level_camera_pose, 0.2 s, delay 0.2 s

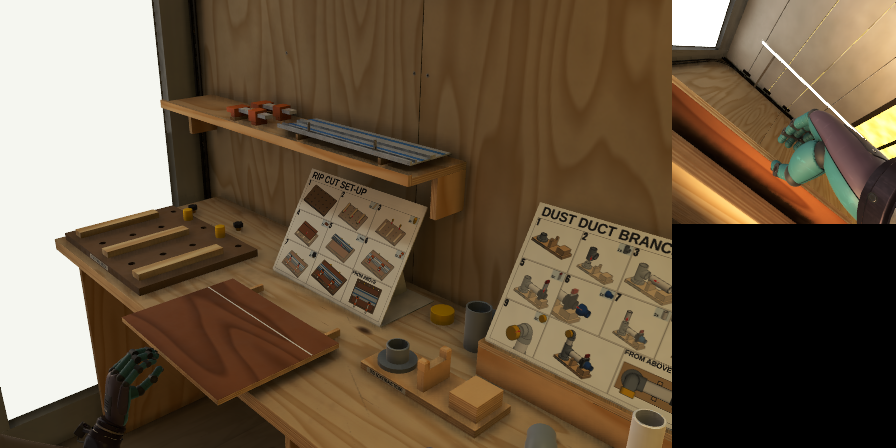R -386 786 1193, 70 -23 67, -28 -96 -4, 29, tips 15 25 124, 21 69 126, 4 69 126, -12 70 122, -28 72 109. Base. Camera 811, 0 37 93, 100 1 0
R403696548570477567472404496029t500500500i500500500m500500500r500500500l500500500 B500500500

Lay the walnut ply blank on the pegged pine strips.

R413696556571477567472404496030m500499499
